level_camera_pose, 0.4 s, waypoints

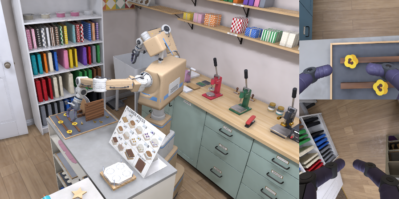R -117 839 2280, -32 90 28, 26 37 -89, 12, tips 0 -15 146, 0 14 146. L -527 1051 1575, -37 88 -29, -60 0 80, 48, tips 0 33 130, 0 -32 131. Base. Camera 2031, 3 48 88, 100 -5 0
R471710820468590528526537411012t500500500i500500500 L368763644463588471440500580048t500500500i500500500 B500500500

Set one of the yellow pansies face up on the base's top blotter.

R471710820468591528526537411013 L367780644463588472440500580048
